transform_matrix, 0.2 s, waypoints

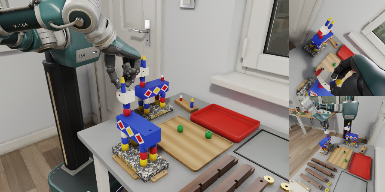R 498 -208 242, 1 0 -100, 11 99 0, 10, tips 16 37 123, 23 62 124, 6 61 124, -10 41 64, -21 39 58. Camera 876 -627 457, -53 74 -41, 82 58 -1
matrix: -0.994 0.108 0.006 0.498 0.108 0.994 0.004 -0.208 -0.005 0.004 -1.000 0.242; gripper: 0.010; thumb: 0.016 0.037 0.123; index: 0.023 0.062 0.124; middle: 0.006 0.061 0.124; ring: -0.010 0.041 0.064; little: -0.021 0.039 0.058

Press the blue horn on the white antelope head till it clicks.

matrix: -0.994 0.108 0.006 0.498 0.108 0.994 0.003 -0.207 -0.005 0.004 -1.000 0.242; gripper: 0.011; thumb: 0.016 0.037 0.122
